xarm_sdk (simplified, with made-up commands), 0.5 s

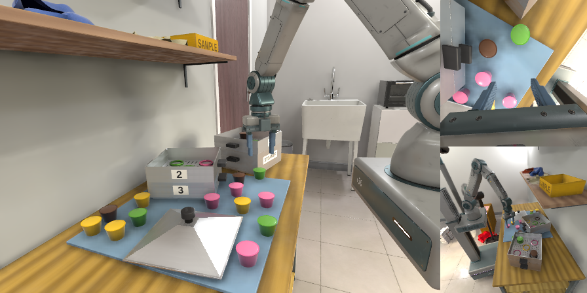R 417 -244 144, 0 1 -100, -94 -35 0, 63. Camera 402 543 382, 18 -95 -27, -98 -18 -4
arm.set_servo_cartesian([416.6, -244.2, 144.2, 179.9, 0.4, -69.4])
arm.set_gripper_position(489)

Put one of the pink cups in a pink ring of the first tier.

arm.set_servo_cartesian([398.4, -143.4, 92.1, 179.7, 0.8, -69.9])
